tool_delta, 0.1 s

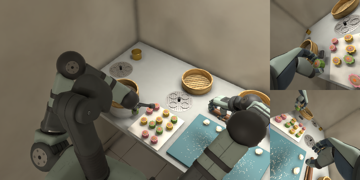R 270 861 681, -8 99 12, -54 -14 83, 34, tips 13 16 105, 18 63 105, 4 63 105, -11 62 102. L -67 899 753, 0 100 0, 8 0 -100, 24, tips 13 -20 104, 20 -56 105, 5 -56 105, -8 -35 50. Base. Camera 1022, -5 72 70, 100 7 0

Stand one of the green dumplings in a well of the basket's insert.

R500500500500500500499t500500500i500500500m500499500r500500500 L498465462500500501485t500496499i500503500m500502499r500500499 B500500500
